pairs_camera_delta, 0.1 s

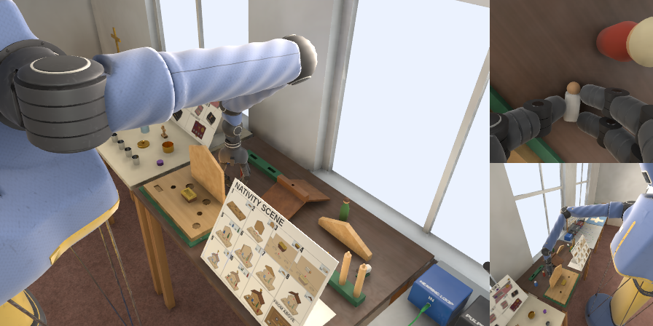R -42 79 1606, 1 80 60, 100 2 -5, 11, tips 0 -17 176, 15 18 177, -15 17 178. Base. Camera 1048, -1 -80 -60

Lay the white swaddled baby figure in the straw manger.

position x=-1 y=-9 z=-7 grip=-11 thumb thumb_x=+0 thumb_y=+8 thumb_z=-3 index index_x=+0 index_y=-7 index_z=-1 middle middle_x=+0 middle_y=-7 middle_z=-2 | base forward=+0 left=+0 turn_left=+0.0
